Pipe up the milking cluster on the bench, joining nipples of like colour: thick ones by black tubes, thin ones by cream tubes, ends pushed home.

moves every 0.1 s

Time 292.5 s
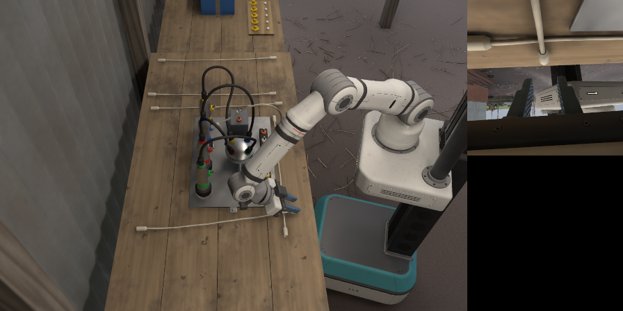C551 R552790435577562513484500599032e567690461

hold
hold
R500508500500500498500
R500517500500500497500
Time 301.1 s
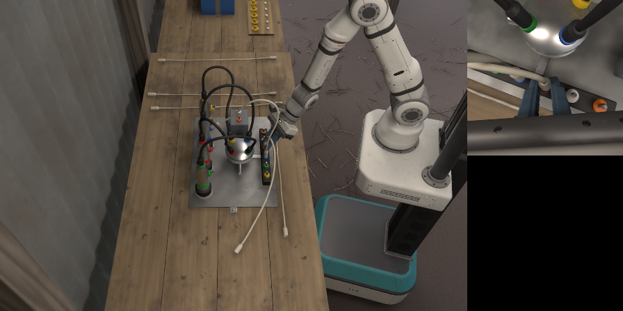C551 R527789498445579474457500590014e591655509

hold
hold
hold
hold
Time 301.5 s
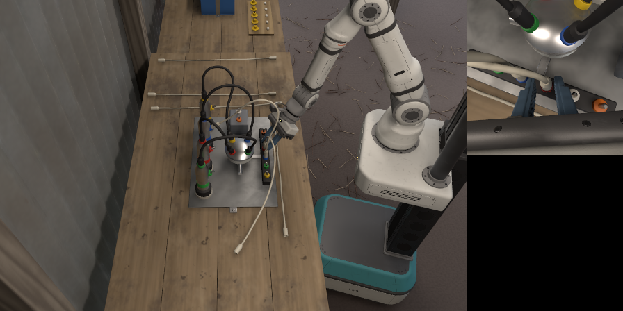C551 R528788498445579473456500590024e591655509

hold
R508491504
R516482510500501499508
R520473518498505498500
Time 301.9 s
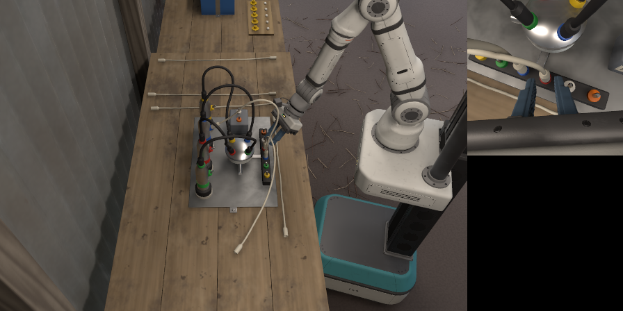C551 R532783501445579474457500590024e596652510

R519469524497508497500
R516467528496509497500
R515467529496509497500
R516468528496510496500
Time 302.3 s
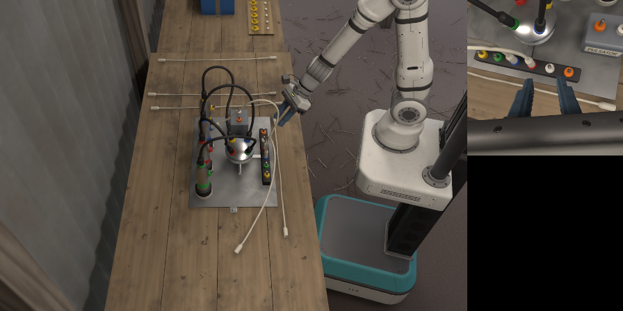C551 R539769513446580476469508595032e615644511

R519469527495511496500
R523467526494513495500
R526465525494514494500
R523462522494515494500
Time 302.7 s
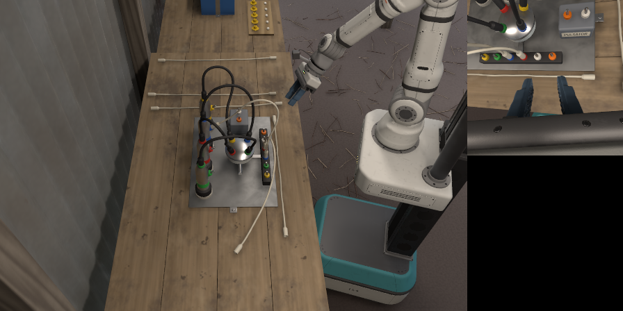C551 R548757522447582478486516598032e635640507

R517459517493516494500
R508456509493516494500
R499456501493516494500
R491459490492515494500
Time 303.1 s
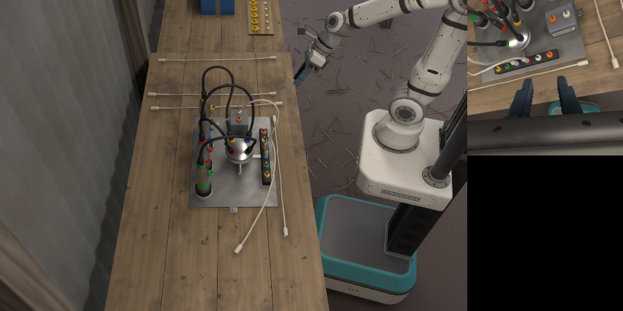C551 R552736526450585482513528595032e651639499

R485465480492516494500
R482473471492516494500
R482481464492516494500
R482490460492517494500
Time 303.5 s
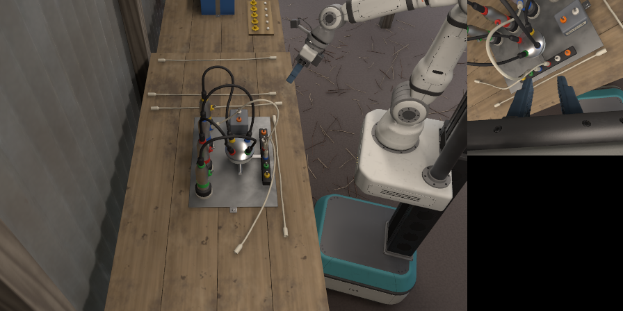C551 R546726513455588484537535586032e655640499

R483497458492517494500
R485503458492517494500
R487507458491517494500
R488510458491517494500
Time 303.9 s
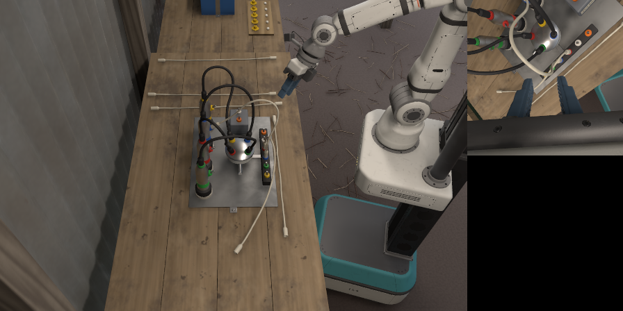C551 R540728495459590485561539569032e650639502

R488511458491517494500
R488512458491517494500
R489512458491517493500
R488513459492517494500
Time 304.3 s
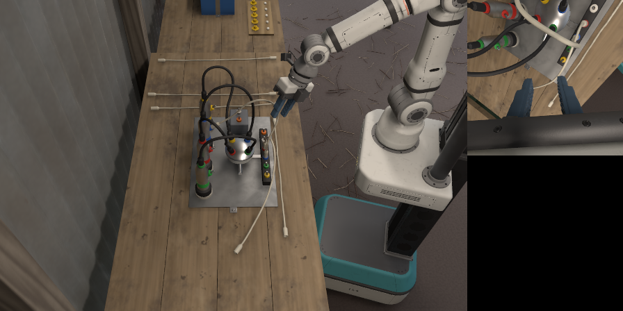C551 R534732478464592483579539547032e640639502

R488514459492517494500
R488516460491517494500
R487518460491517494500
R487520461492517493500
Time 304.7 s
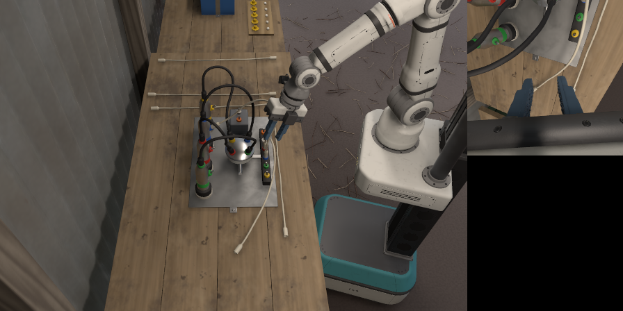C551 R529740460468593481591535521032e627641497

R486521461492517493500
R486523461492517494500
R486526461492517494500
R486529462491516494500
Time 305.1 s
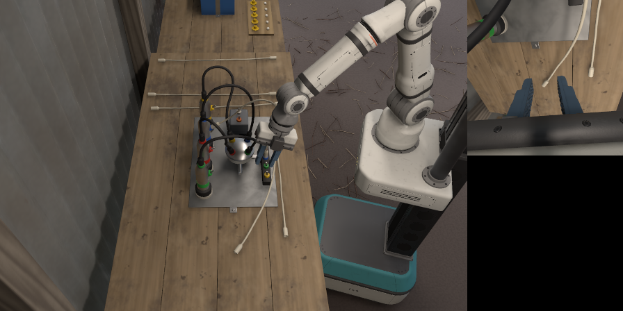C551 R523750444473594478596526494032e613645489

R484531462491516494500
R484532461492517494500
R483534460492517494500
R483534459492516494500
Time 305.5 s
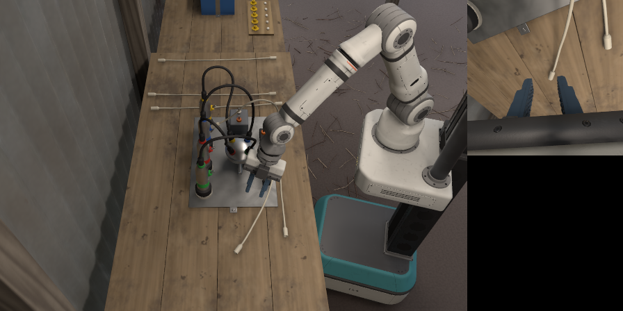C551 R516765427476593474593515468032e598654479

R483534459493515495500
R483535459493514495500
R483535460494512496500
R484532464495510497500
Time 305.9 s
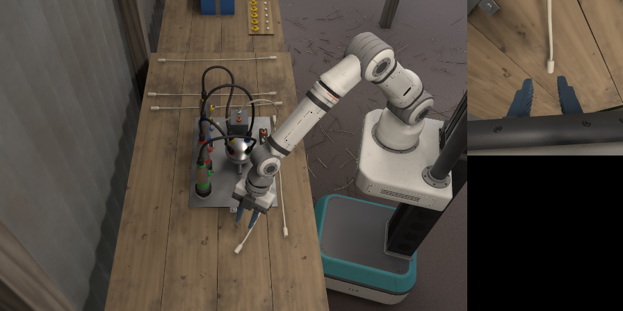C551 R509780409477593470586505449032e585666467

R486529468495508497500
R490525478496506498500
R494522488498504499500
R498513495
